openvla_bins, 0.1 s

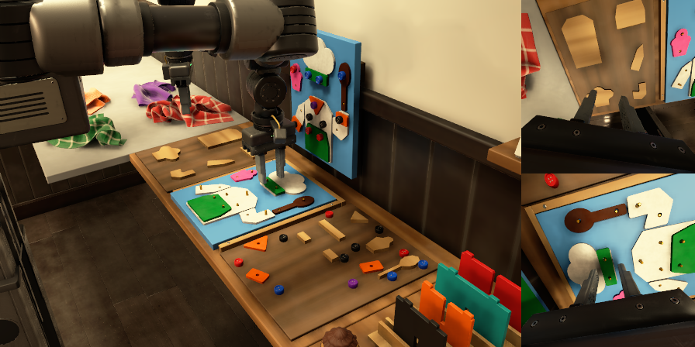R 24 3 1146, 6 87 48, -87 28 -40, 36. L -191 -174 1301, 6 88 48, 6 48 -88, 41. Base. Camera 607, -6 -88 -48

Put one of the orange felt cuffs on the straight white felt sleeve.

126 133 113 128 122 125 83 128 128 128 128 128 128 94 128 128 128
